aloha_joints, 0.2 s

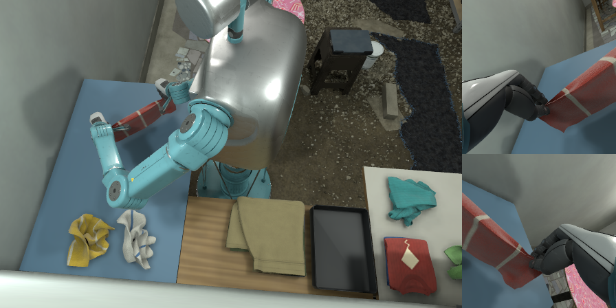R joints 6 5 -53 105 -44 -98 79, 363 -89 144, 17 -12 -98, 80 -56 21, 2, tips 15 34 125, 22 51 126, 6 51 126. L joints 46 36 -70 84 39 -29 21, 532 130 144, 16 -11 -98, -80 56 -20, 3, tips 16 -32 125, 22 -49 125, 7 -50 126. Torso joints 438. Base. Camera -115 541 1213, 10 -39 -92, -96 -30 2
[0.799, 0.633, -1.224, 1.466, 0.674, -0.511, 0.359, 0.03, 0.016, -0.032, 0.125, 0.022, -0.049, 0.125, 0.007, -0.050, 0.126, 0.105, 0.080, -0.917, 1.832, -0.767, -1.709, 1.373, 0.02, 0.015, 0.034, 0.125, 0.022, 0.051, 0.126, 0.006, 0.051, 0.126, 0.438, 0.000, 0.000, 0.000]

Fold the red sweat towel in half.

[0.799, 0.634, -1.224, 1.465, 0.674, -0.510, 0.359, 0.00, 0.019, -0.067, 0.110, 0.018, -0.028, 0.114, 0.005, -0.038, 0.119, 0.105, 0.080, -0.918, 1.832, -0.768, -1.709, 1.373, 0.00, 0.019, 0.065, 0.111, 0.019, 0.029, 0.115, 0.005, 0.040, 0.120, 0.438, 0.000, 0.000, 0.000]
